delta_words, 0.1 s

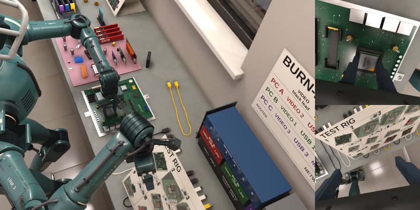R 54 807 382, 17 98 4, 22 0 -98, 110. L -88 1140 798, 0 100 1, -91 0 -42, 33. Base. Camera 1170, 9 80 59, 99 -11 0

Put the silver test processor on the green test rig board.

R right 0 L right 0 open 15 B500500500
